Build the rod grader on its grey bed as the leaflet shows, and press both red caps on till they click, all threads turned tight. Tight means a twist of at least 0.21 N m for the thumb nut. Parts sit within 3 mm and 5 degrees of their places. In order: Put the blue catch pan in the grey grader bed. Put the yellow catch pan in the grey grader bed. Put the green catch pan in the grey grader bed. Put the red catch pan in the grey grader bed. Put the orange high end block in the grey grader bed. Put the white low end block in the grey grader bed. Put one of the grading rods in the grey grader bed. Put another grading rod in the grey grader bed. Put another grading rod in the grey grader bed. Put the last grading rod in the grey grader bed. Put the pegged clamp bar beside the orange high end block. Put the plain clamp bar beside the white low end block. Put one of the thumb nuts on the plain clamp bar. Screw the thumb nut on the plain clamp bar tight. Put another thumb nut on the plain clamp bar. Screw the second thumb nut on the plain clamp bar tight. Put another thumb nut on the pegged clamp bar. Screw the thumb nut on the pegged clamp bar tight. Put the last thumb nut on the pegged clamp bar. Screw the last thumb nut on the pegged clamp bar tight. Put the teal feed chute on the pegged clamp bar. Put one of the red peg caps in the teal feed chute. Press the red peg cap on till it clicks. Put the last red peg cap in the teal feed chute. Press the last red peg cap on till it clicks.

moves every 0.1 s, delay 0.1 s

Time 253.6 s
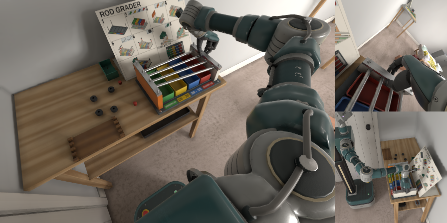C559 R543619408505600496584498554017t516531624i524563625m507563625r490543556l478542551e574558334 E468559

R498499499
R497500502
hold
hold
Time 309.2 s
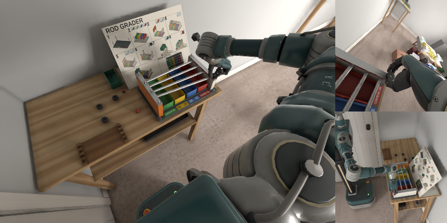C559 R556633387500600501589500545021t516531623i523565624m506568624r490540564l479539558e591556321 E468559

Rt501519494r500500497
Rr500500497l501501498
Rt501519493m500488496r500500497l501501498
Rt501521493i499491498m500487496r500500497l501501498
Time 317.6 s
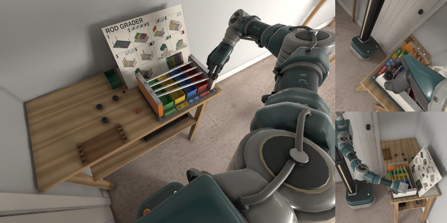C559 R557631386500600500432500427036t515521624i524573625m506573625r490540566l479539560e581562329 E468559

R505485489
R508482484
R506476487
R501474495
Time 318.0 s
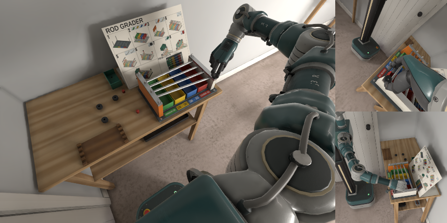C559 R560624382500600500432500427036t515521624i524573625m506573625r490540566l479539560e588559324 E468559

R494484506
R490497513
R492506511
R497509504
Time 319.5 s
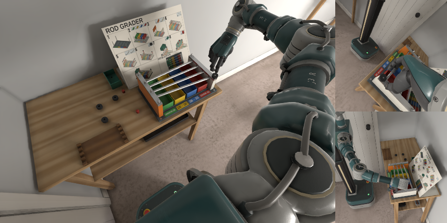C559 R557621386500600500432500427036t515521624i524573625m506573625r490540566l479539560e583559328 E468559

B501498500
B503493500
B507485500
B511476499
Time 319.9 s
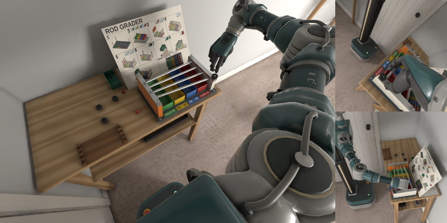C559 R558621387500600500432500427036t515521624i524573625m506573625r490540566l479539560e583559329 E468559

B514469499
B516463499
B517460499
B519458499
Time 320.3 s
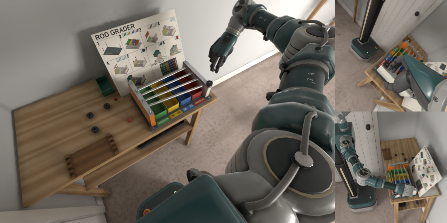C559 R558622387500600500432500427036t515521624i524573625m506573625r490540566l479539560e581559327 E468559

B519457499
B519457499
B517460499
B516465499
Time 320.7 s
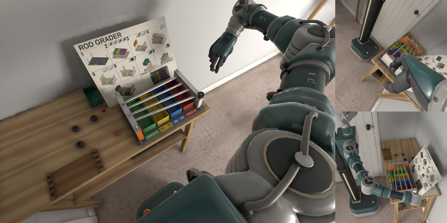C559 R557622386500600500432500427036t515521624i524573625m506573625r490540566l479539560e581559326 E468559

B513470500
B511476500
B507484500
B504492500
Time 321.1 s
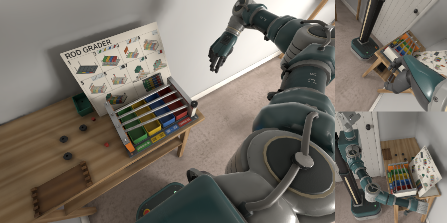C559 R557622386500600500432500427036t515521624i524573625m506573625r490540566l479539560e583559327 E468559

hold
hold
hold
hold
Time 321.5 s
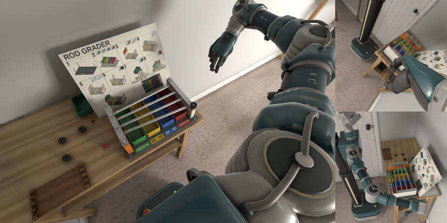C559 R557621386500600500432500427036t515521624i524573625m506573625r490540566l479539560e583559328 E468559

hold
hold
hold
R499498498t500499500
R497495497500501500500t500497500i500503500m500503500
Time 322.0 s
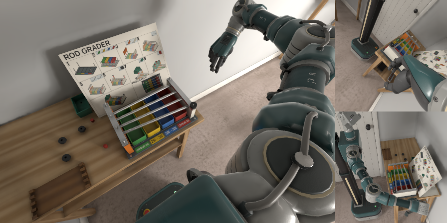C559 R557622386500600500432500427036t515521624i524573625m506573625r490540566l479539560e583559328 E468559

R493491495500503500500
R481489491500505500500m500502500
R467489486501505500500
R456492482501504500500
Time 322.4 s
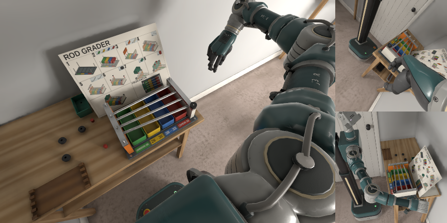C559 R553619385500600500429500430042t515519624i524575625m506575625r490540566l479539560e585558327 E468559

R450496480500503500500
R448499480
R448500480500501501500
R448500480500501501500
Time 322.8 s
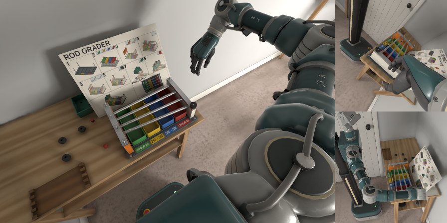C559 R530617376501600500426501433042t515519624i524575625m506575625r490540566l479539560e585558326 E468559

R448500481
R447500482500501500500e484498512
R447500482e481498513
R447498482
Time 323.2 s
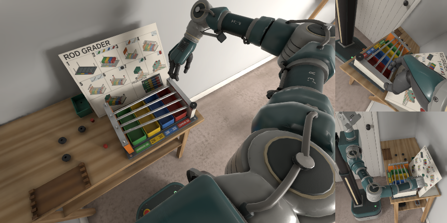C559 R510617370501600500425501434042t515519624i524575625m506575625r490540566l479539560e581558330 E468559

R447499482
R447500483500501501500
R447500484
R447499484
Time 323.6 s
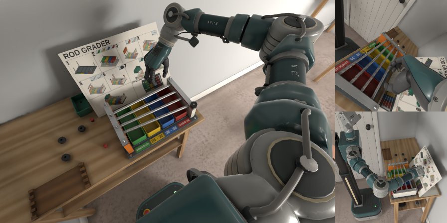C559 R484616362501600500424501435042t515519624i524575625m506575625r490540566l479539560e566558338 E468559

R447499483
R448500483
R448501483
R448503482
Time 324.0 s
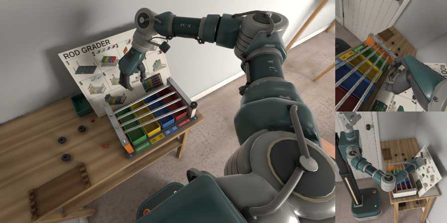C559 R464616356501600500424500435042t515519624i524575625m506575625r490540566l479539560e554559342 E468559

R448505481501501501500
R449508480
R450510479500502500500
R452514478500503500500
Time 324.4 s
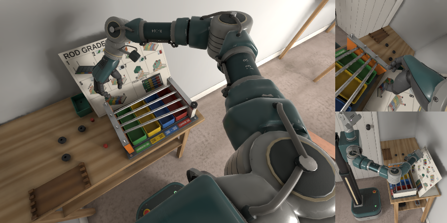C559 R442619348500600500423500436042t515519624i524575625m506575625r490540566l479539560e536560345 E468559

R453517477501503501500
R457522475501503501500
R460526474500504500500
R462530474501504500500
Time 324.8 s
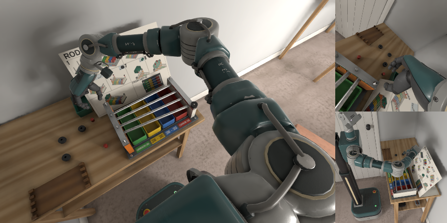C559 R422626339500600500421500439042t515519624i524575625m506575625r490540566l479539560e518564343 E468559

R464533474501504501500
R468532476501504501500
R474530479500504501500
R483523486500503501500
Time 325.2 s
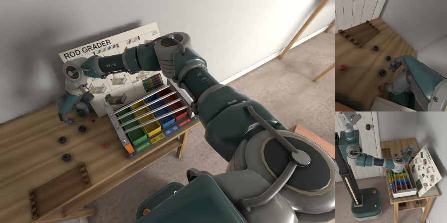C559 R405642327501600500417501444042t515519624i524575625m506575625r490540566l479539560e501573337 E468559

R492516494
R498508498
hold
hold
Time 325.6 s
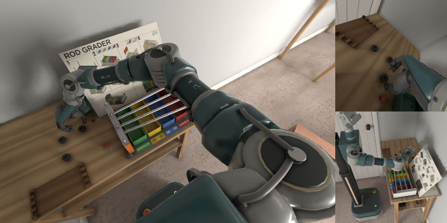C559 R401648325500600500416500446042t515519624i524575625m506575625r490540566l479539560e498576335 E468559

hold
hold
R502503498
R503507498
R503513498
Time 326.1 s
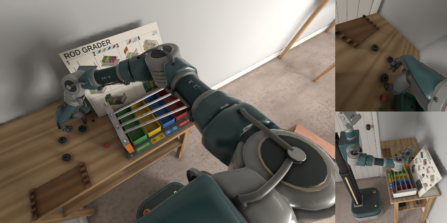C559 R402649325500600500416500446042t515519624i524575625m506575625r490540566l479539560e499576335 E468559

R502517498
R500515498
R500510499
hold
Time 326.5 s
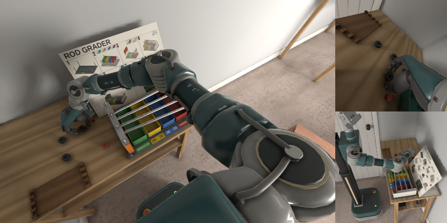C559 R403655325500600500416500446042t515519624i524575625m506575625r490540566l479539560e499580334 E468559

R500501499
Rt500504500i500497500m500497500
Rt500509500i500491500m500492500
Rt500513500i500488500m500488500
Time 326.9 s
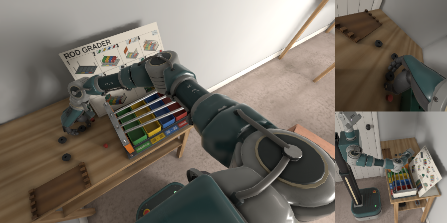C559 R403656325500600500416500446039t515520625i524574625m506574625r490540566l479539560e498580333 E468559

Rt500512500i500488500m500488500
Rt500504499i499498499m500498499l500500499
Rt501509497i499497498m500498498r500501498l500500498
Rt501515495i498495498m500496497r500500497l500500497
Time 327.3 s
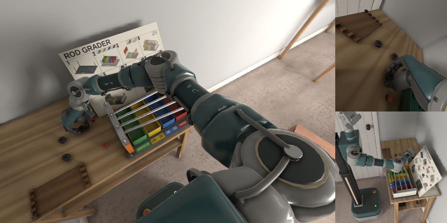C559 R402656325500600500416500446024t515527625i524565626m506566626r490540566l479539559e498580334 E468559

Rr500500497
Ri499493498m500493498r500500497l501501497
Ri499492498r500500497
Rr500500497l501501498
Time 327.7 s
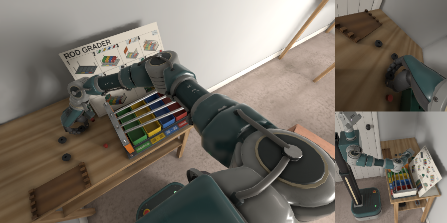C559 R403656325500600500416500446022t515529624i524566625m506566625r490540562l479540555e498580333 E468559

Rr500500497l500500498
hold
R500498499r500501497l500500498
R500494499
R500490499501499500500
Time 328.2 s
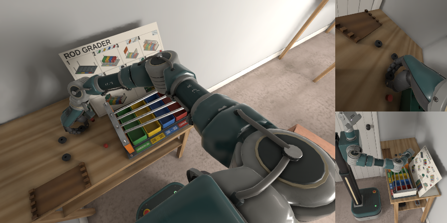C559 R403655325500600500416500446022t515529624i524566625m506566625r490540558l479540553e498580333 E468559

R501484499501496500500r500501499l500501499
R503479499500492500500
R507473500500487499500
R511468502500483499500r500501499l500501499
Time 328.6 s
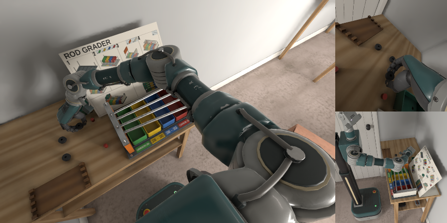C559 R404648325500600501421500439022t515529624i524566625m506566625r490541557l478541552e499577335 E468559

R517467503500482500500
R522468504500481500500
R528471506499481499500
R531473507499481499500
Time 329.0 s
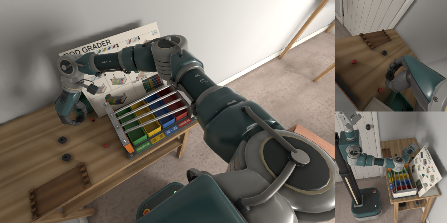C559 R412634327499600501441500420022t515529624i524566625m506566625r490542556l478542551e502571338 E468559

R536477508500481499500
R539478509500481499500
R541480509500481499500e521487507
R541481510500481499500
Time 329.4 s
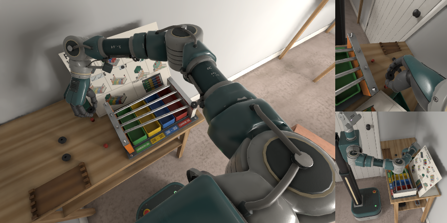C559 R428624331500600501465501406022t515529624i524566625m506566625r490542556l478542551e511566341 E468559

R540484511500481499500
R539487513500481499500
R538489515500481499500
R536493516499481499500
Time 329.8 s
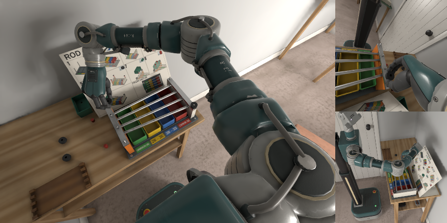C559 R445618337499600501493501400022t515529624i524566625m506566625r490542556l478542551e520562344 E468559

R533500518499481499500
R530505521500481499500
R528507523501481499500
R527506523501481499500
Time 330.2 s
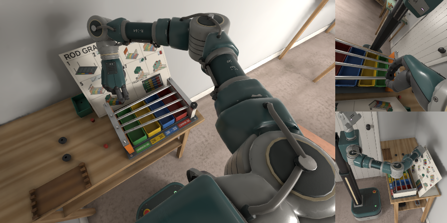C559 R460619347499600500525501403022t515529624i524566625m506566625r490542556l478542551e526561345 E468559

R526504522500481499500e502495500
R526503521500481499500e500486501
R526503521501481499500e501481501
R526502520501482499500
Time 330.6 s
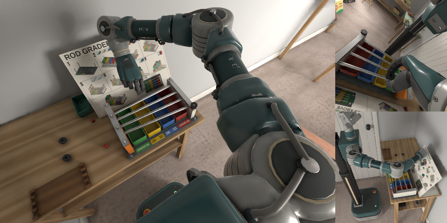C559 R470621356500600500549500413022t515529624i524566625m506566625r490542556l478542551e527558345 E468559

R527501520500482499500
R527501520500481499500
R526501520500481500500
R525501519501481500500
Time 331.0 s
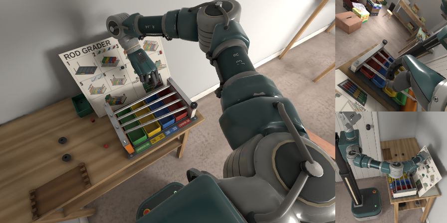C559 R483621367500600500573500432022t515529624i524566625m506566625r490542556l478542551e532554345 E468559

R523501518501481500500
R522501517500481499500
R521502515500481499500e500475499
R519502514501481500500e502474499
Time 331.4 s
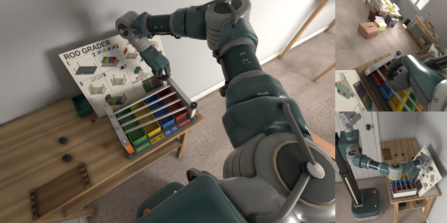C559 R492622374500600500588500452022t515529624i524566625m506566625r490542556l478542551e535553345 E468559

R517501513501482500500
R516504511500482500500
R513504509500481500500
R509504506501481500500
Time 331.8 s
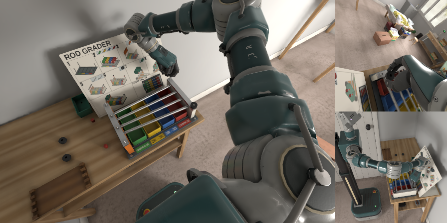C559 R500624380500600500598500483022t515529624i524566625m506566625r490542556l478542551e540546344 E468559

R506504503501484499500
R504504501500486499500
R502504500500491500500
R500504499501496500500
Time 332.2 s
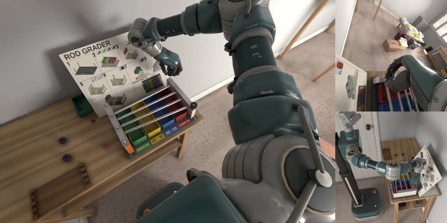C559 R502626382500600500600500502022t515529624i524566625m506566625r490542556l478542551e542546344 E468559

R499502499501498500500
R499500499
hold
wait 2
R499504498
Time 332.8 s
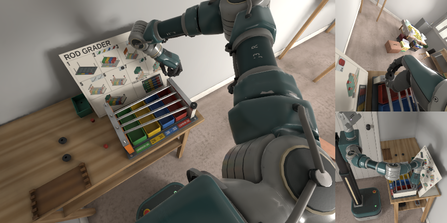C559 R502627382500600501600500505022t515529624i524566625m506566625r490542556l478542551e543546344 E468559

R498509499
R498511499
R499509498
R500505498
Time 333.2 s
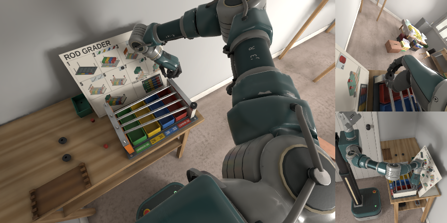C559 R501630382500600501600500505022t515529624i524566625m506566625r490542556l478542551e541548344 E468559

hold
hold
hold
hold
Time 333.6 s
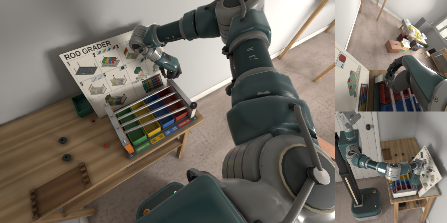C559 R501631382500600501600500505022t515529624i524566625m506566625r490542556l478542551e541548345 E468559

R501502499
R502501500
R501501501
R498499500
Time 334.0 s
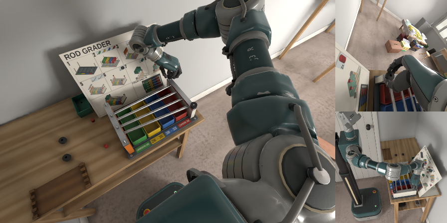C559 R502631383500600501600500505022t515529624i524566625m506566625r490542556l478542551e541548344 E468559

R497498498t501510498i500495499m499494498r499501500
R497499496t501508498m499495498
R498499495t501510498m499494498
R499499495t501511497i499493498m500493497
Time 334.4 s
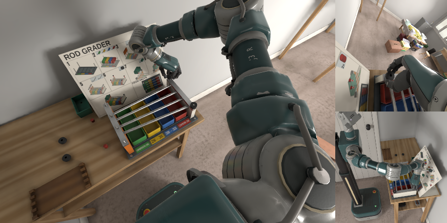C559 R501631382500600501600500505022t515529624i524566626m506566625r490543556l478542551e541548344 E468559

R501499495t501512497
R503499497
R503500499
R502500501
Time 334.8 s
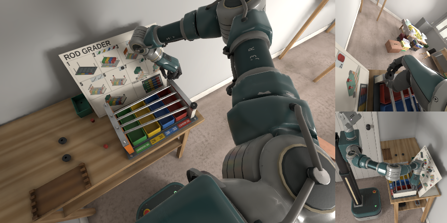C559 R502631382500600501600500505022t515529624i525566625m506565624r490543556l478542551e542548344 E468559

R500500501
R498500500
R498500498t500508498i499495499m500497499
hold
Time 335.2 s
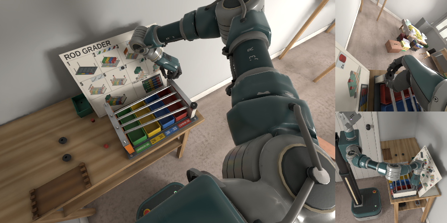C559 R502632382500600501600500505022t515529624i525566625m506565624r490543556l478542551e541548344 E468559

hold
hold
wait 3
R500501498
R499503497
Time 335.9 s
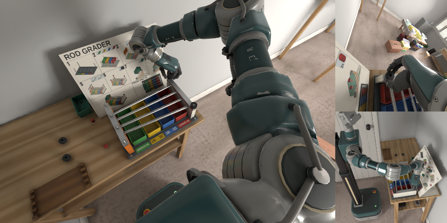C559 R501632382500600501600500505022t515529624i525566625m506566624r490543556l478542551e541549344 E468559

R499504497
R499504498
Rt500509498i499494498m500496499
Rt500511497i498493498m500495499
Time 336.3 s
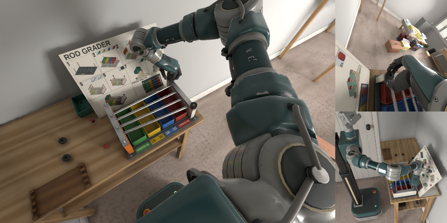C559 R501633382500600501600500505022t515529624i525566626m506565624r490543556l478542551e541549344 E468559

Rt501512497i498492498
hold
R499501498500504500500t501514496i499491498m500494498
R499501498500523500500t501517495i498490497m500492497
R498501499500544500500
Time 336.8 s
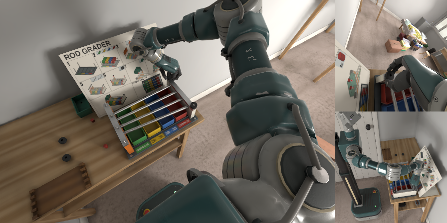C559 R501633382500600501600500498021t515529624i525566625m506565625r490543556l478542551e539551345 E468559

R498501500499554500500i498490497e482517502
R498501500500556501500t502517495
R498501500500556501500
R499501500500556501500
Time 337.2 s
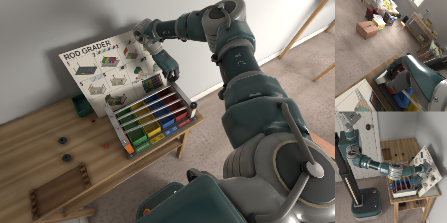C559 R501633382501600501577500436021t514530624i525566625m506565624r490543556l478542551e534556345 E468559

R499501500500556500500
R499501500501556500500
R499500500501556501500
R500500500501556501500e542500495
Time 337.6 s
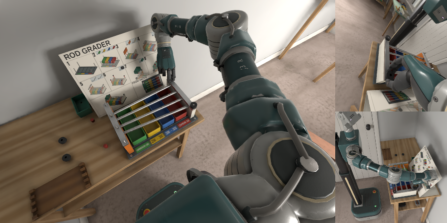C559 R502633383501600500494500400021t515530624i525566625m506565624r490543556l478542551e544561344 E468559

R500501500500556501500
R500501500500556501500
R501500499501557501500
R501500499501557501500
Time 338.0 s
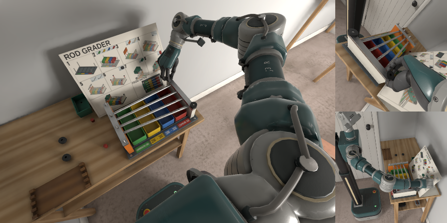C559 R502633383501600499430500429021t515530624i525566625m506565624r490543556l478542551e560560341 E468559

R501501499501555501500e546489477
R501501499501551501500t502514496i498490497m500494498
R500500499500530501500t501506498i499496499m500497499
R500500499500504501500t500499500i500501500m500501500
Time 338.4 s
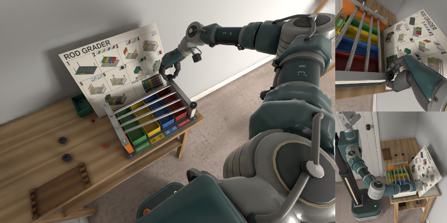C559 R502633383500600500400500506021t515530624i525566625m506565624r490543556l478542551e580555331 E468559

R500501500500479500500m500501500
R501500500501459500500t500499500i500502500m500502500e472506517
R500499499501448500500t500498500i500502500m500503500
R500498499500445500500t500496500i500502500m500504500
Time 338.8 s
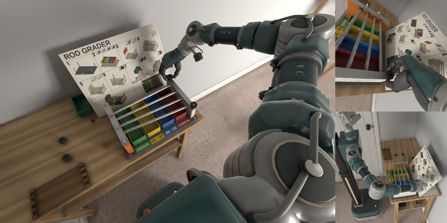C559 R502633383500600500405500468025t515528624i525570626m506567624r490543556l478542551e570557336 E468559

R500499499500445499500i500502500m500504500
R499498499500444499500m500503500
R498498498500444499500
R498498498500445499500i500499500
